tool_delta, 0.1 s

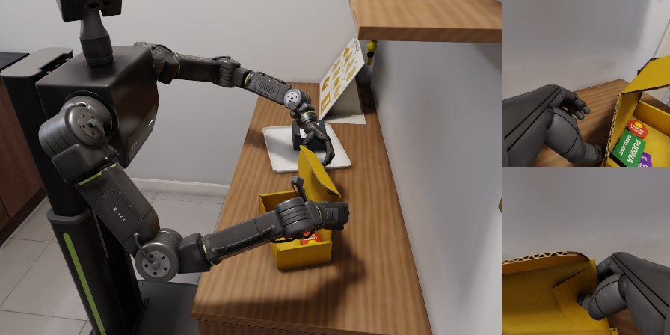R 188 644 765, 8 59 81, 100 -1 -9, 0, tips 12 35 101, 17 47 105, 5 48 106, -10 51 102, -25 45 92. L 174 642 980, -26 70 -66, -93 -1 36, 47, tips 12 -9 104, 17 -69 105, 3 -69 105, -11 -69 102, -23 -71 92. Base. Camera 801, -1 56 83, 100 2 0

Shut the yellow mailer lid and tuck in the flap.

R495500504499500502500t505529483i499480490m498486493r500494497l502498499 L513503513496500502501t501501500i500499500m500500500r500500500l500501500 B500500500
